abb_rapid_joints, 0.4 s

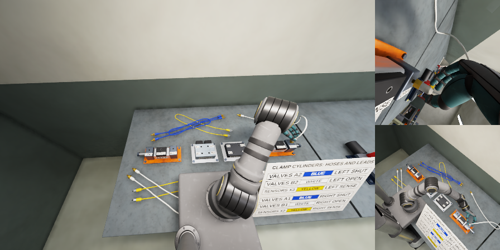R joints 30 42 -11 102 84 -53 -115, 321 -444 958, -71 -59 -39, 65 -76 -4, 19, tips 13 24 105, 20 55 105, 5 55 105. Torso joints 581. Base. Camera 13 154 1543, 59 -3 -81, -6 -100 0
MoveAbsJ [29.7,41.9,-10.7,101.8,84.0,-52.5,-115.2], vmax, fine, tool0;
g_MoveTo 18.6;
Set_thumb [12.5,23.7,104.6];
Set_index [19.9,54.8,105.5];
Set_middle [5.2,54.9,105.4];
Set_torso [580.5];
Set_base [0.0,0.0,0.0];

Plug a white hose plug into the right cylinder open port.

MoveAbsJ [27.7,57.6,-10.7,81.8,97.2,-72.6,-126.0], vmax, fine, tool0;
Set_thumb [12.3,23.6,104.9];
Set_middle [4.4,55.1,105.3];
Set_base [-0.1,-0.1,0.0];
